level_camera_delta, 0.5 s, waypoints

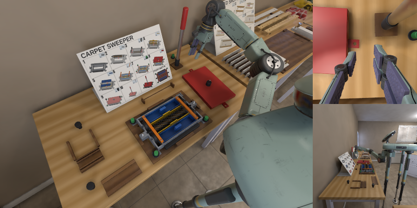R 236 596 776, -21 97 -14, -54 0 84, 32. Base. Camera 694, 2 82 57, 100 -2 0

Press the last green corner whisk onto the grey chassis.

R432503588500541501503
